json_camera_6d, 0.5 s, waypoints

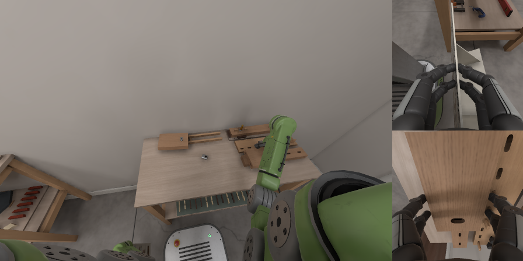R 394 138 728, 16 63 76, -15 -74 65, 115, tips 19 -66 147, 18 65 147, -18 65 147, -18 -66 146. L -329 833 643, 9 99 7, -99 9 -6, 0, tips 18 3 145, 18 -9 145, -18 -9 145, -18 4 145. Base. Camera 1555, 0 -66 -75
{"right": {"position": [0.394, 0.138, 0.728], "rotation": [-0.974, 0.224, 0.023, -0.154, -0.742, 0.653], "gripper": 0.115, "thumb": [0.019, -0.066, 0.147], "index": [0.018, 0.065, 0.147], "middle": [-0.018, 0.065, 0.147], "ring": [-0.018, -0.066, 0.146]}, "left": {"position": [-0.329, 0.833, 0.643], "rotation": [0.069, 0.067, -0.995, -0.994, 0.095, -0.062], "gripper": 0.000, "thumb": [0.018, 0.003, 0.145], "index": [0.018, -0.009, 0.145], "middle": [-0.018, -0.009, 0.145], "ring": [-0.018, 0.004, 0.145]}, "base": [0.000, 0.000, 0.000]}

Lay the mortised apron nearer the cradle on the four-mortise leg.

{"right": {"position": [0.394, 0.113, 0.698], "rotation": [-0.974, 0.224, 0.023, -0.155, -0.742, 0.653], "gripper": 0.115, "thumb": [0.019, -0.065, 0.147], "index": [0.018, 0.066, 0.147], "middle": [-0.018, 0.066, 0.147], "ring": [-0.018, -0.065, 0.146]}, "left": {"position": [-0.329, 0.833, 0.643], "rotation": [0.069, 0.067, -0.995, -0.994, 0.094, -0.062], "gripper": 0.000, "thumb": [0.018, -0.023, 0.127], "index": [0.017, 0.028, 0.119], "middle": [-0.019, 0.028, 0.118], "ring": [-0.019, -0.027, 0.124]}, "base": [0.000, 0.000, 0.000]}
